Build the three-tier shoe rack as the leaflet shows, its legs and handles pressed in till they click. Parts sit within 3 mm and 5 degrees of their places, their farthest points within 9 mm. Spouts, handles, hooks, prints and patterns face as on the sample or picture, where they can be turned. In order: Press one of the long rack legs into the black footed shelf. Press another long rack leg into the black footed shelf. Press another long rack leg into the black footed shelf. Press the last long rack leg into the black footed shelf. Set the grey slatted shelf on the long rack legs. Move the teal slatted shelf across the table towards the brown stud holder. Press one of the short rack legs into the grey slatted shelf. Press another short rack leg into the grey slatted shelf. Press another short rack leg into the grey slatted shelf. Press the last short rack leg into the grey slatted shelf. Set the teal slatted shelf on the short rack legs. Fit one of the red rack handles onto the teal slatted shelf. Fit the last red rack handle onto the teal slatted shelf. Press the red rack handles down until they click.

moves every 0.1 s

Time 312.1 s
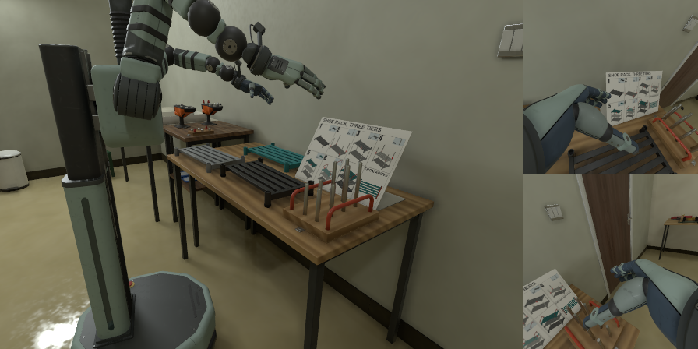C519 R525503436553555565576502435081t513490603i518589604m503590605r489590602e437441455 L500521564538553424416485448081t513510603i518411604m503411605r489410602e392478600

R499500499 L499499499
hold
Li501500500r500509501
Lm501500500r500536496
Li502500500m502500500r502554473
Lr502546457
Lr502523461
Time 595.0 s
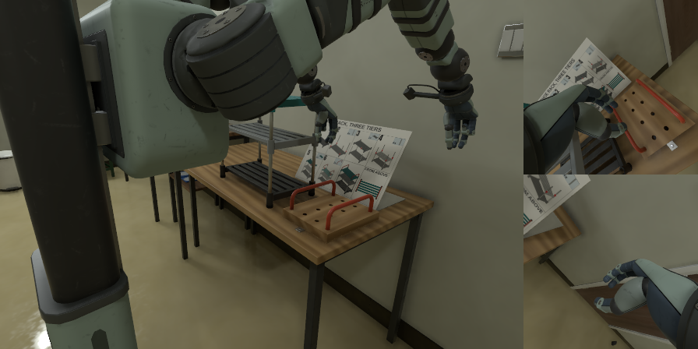C519 R618536423503599486581506558028t512518604i520559605m505559605r492534555e546457372 L545542455493599487419487444029t512481605i519440605m505440605r491466555e471448452

R493517492496482501500 L510516496503519501500
R493517491496482500500 L510516496503519500500
R492517491496481500500 L509516496503519500500
R491517492496482500500 L509515496503519500500
R490516492495482501500 L509515495504519499500
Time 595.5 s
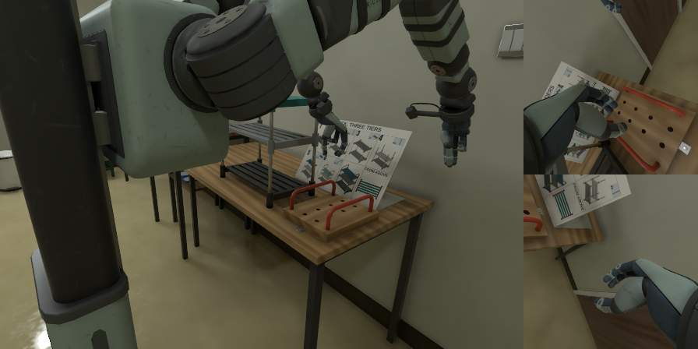C519 R615546418509598480557512582028t512518604i520559605m505559605r492534555e549459369 L551551453489599496404488475029t512481605i519440605m505440605r491466555e476455453

R490515492496482501500 L508515495504518498500
R489516492498481500500 L508515496504518497500
R488516492499481499500 L508514496504519497500
R488515492500482499500 L508514495505519497500
R487514492501482499500 L508515493505518497500
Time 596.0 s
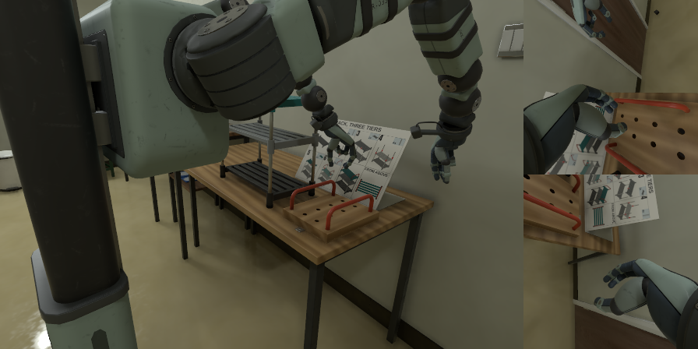C519 R610554414517597481526514596028t512518604i520559605m505559605r492534555e552461366 L556559451494599508401493508029t512481605i519440605m505440605r491466555e480462453

R486514491501481499500 L509515493505518497500
R484514491501481499500 L509514493505519497500e509520502
R482513492501481498500 L507513493505518496500
R482512493502482498500 L505510494505517495500
R483510494504482497500 L504509495506518494500
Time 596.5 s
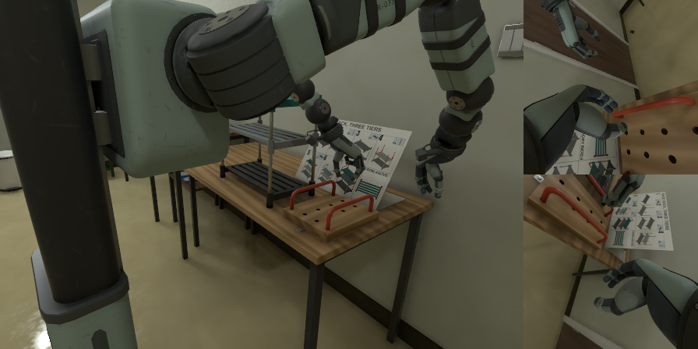C519 R602562410525596491492511599028t512518604i520559605m505559605r492534555e554462363 L561566448505598518409497540029t512481605i519440605m505440605r491466555e484469453

R485508494506483497500 L504509494506518494500
R485507494506483496500 L505509493505517494500
R485507494506484496500 L504509494505516494500
R486507495506485497500 L504509495505515495500
R487506496505487498500 L503508495505514496500
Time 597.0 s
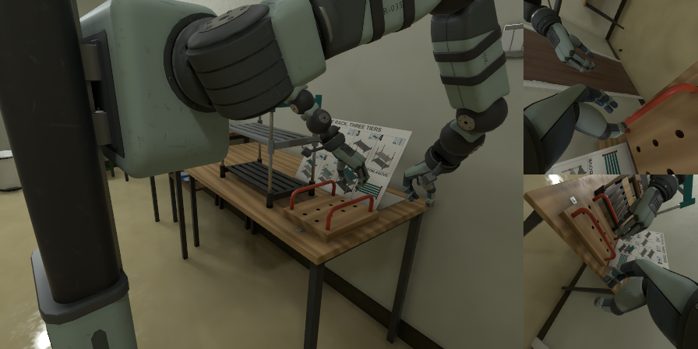C519 R595566408531594510464502593028t512518604i520559605m505559605r492534555e558466358 L565571445521595524425500566029t512481605i519440605m505440605r491466555e487475453

R489504496504490498500 L503506495503511496500
R491502497503492498500 L502504497502508497500
R494501499 L500502499501505498500
R497500500500498499500
L498499500500500500500
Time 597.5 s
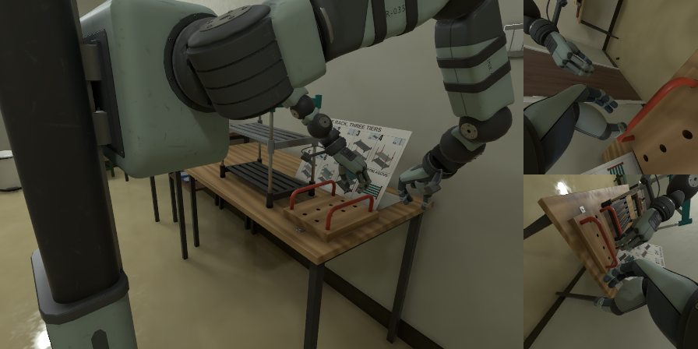C519 R593567407533593516454500589028t512518604i520559605m505559605r492534555e559467357 L566573444527593524432500574029t512481605i519440605m505440605r491466555e488478452

R499499500500500500500
hold
hold
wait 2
R498499501 L499499501
R498499502
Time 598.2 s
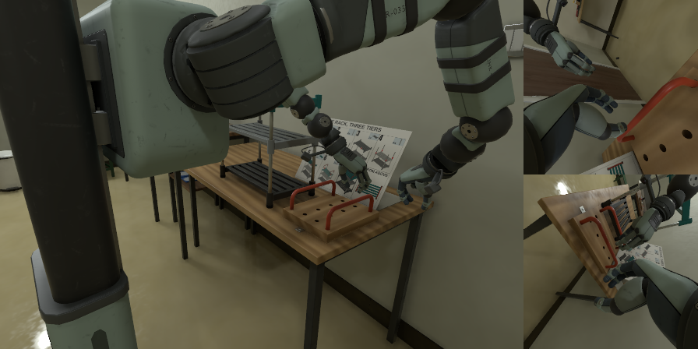C519 R593568408532593516455500589028t512518604i520559605m505559605r492534555e559467357 L566573444526593524432500573029t512481605i519440605m505440605r491466555e488478452

L498499501
hold
hold
R499499499
hold
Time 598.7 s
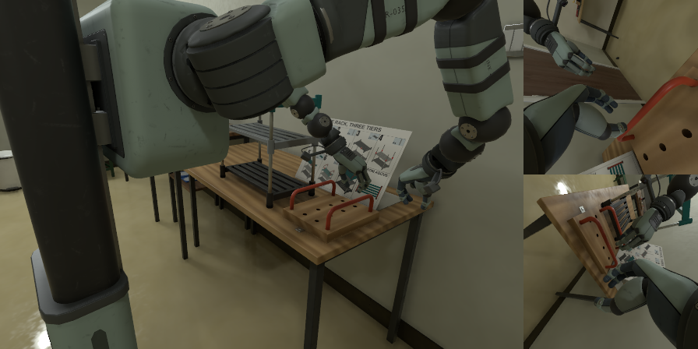C519 R593568408532593516455500589028t512518604i520559605m505559605r492534555e559467357 L566573444526593524432500573029t512481605i519440605m505440605r491466555e488478452

R498499499
hold
hold
hold
L499512501
L501524503500499500500t500499500i501501500m500501500
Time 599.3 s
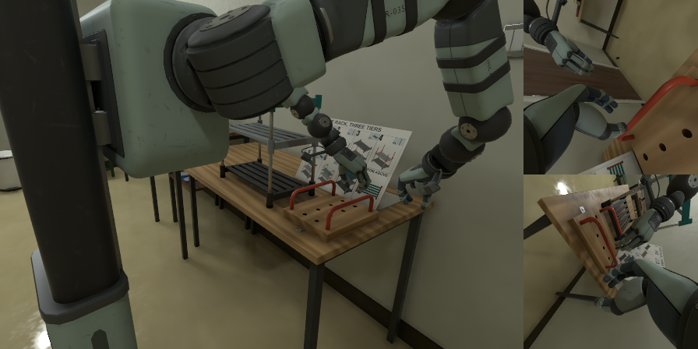C519 R593567408532593516455500589028t512518604i520559605m505559605r492534555e559467357 L566575444526593524432500573029t512481605i519440605m505440605r491466555e488480452

R499499500 L503530506t500495500i501504500m500504500
L505530508i500504500
L505525506t500495500i500504500m500504500
L503518504t500495500i500504500m500504500
L501509502501500499500t500496500i500504500m500504500
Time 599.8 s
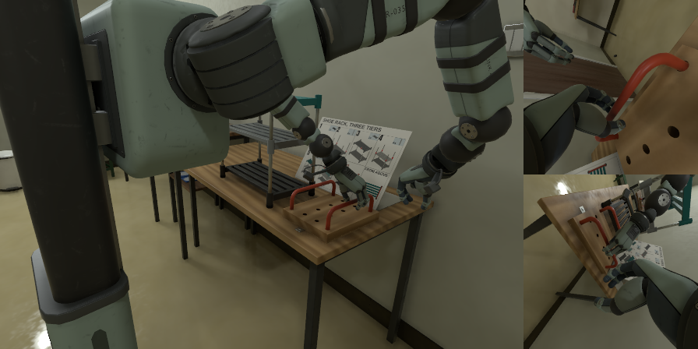C519 R593568408532593516455500589028t512518604i520559605m505559605r492534555e559467357 L569589447526593524432500573018t513475605i520445605m505445605r491466555e490495452

Lt500495500i500504500m500504500
Lt500495500i500505500m500504500
Lt500495500i500505500m500504500
Lt500495500i500505500m500504500
Lt500495500i500505500m500504500
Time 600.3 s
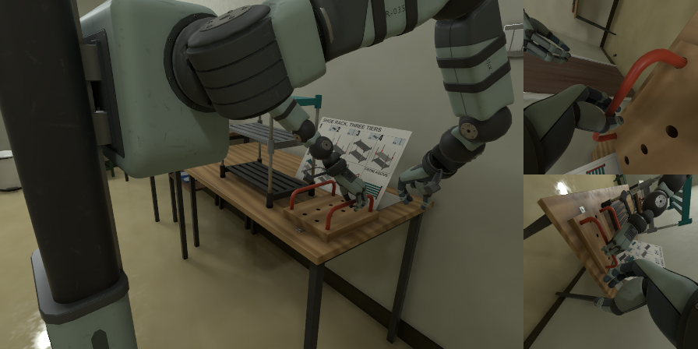C519 R593567408532593516455500589028t512518604i520559605m505559605r492534555e559467357 L569590448526593525432500573005t513468605i520452605m505451605r491466555e490496452

Lt500495500i500505500m500504500
Li500505500m500504500
Lm500505500
Lt500497499i499502499m500501500
Lt501492497i498503498m500501499r500500499
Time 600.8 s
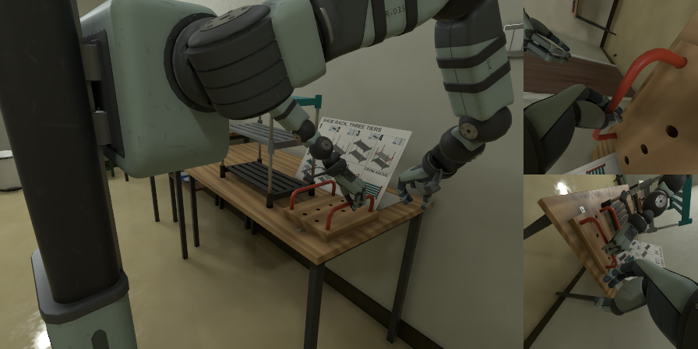C519 R593567408532593516455500589028t512518604i520559605m505559605r492534555e559467357 L569590448526593525432500573000t513465605i521456606m505456605r491466555e490496452

Lt501488496i498505498m500502498r500500497
Lt501489496
L498497501t501491497
L497495502i499507498r500500498
L497491502r500500498
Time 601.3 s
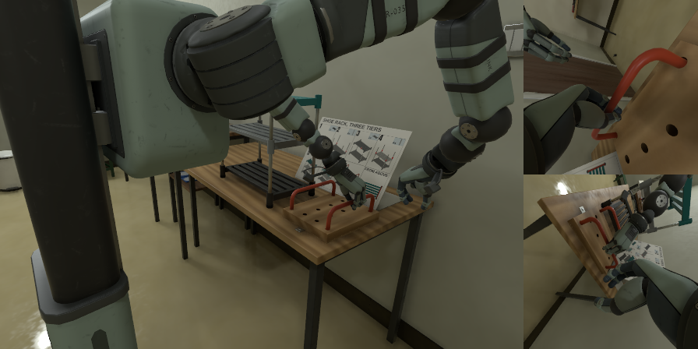C519 R593568408532593516455500589028t512518604i520559605m505559605r492534555e559467357 L569589448526593525432500573000t513462604i520456606m505456605r491466552e490495452

L498487501r500500498
L499482500m500503498r500499498
L499478500r500499498
L498474500r500499498
R497499502 L497471501
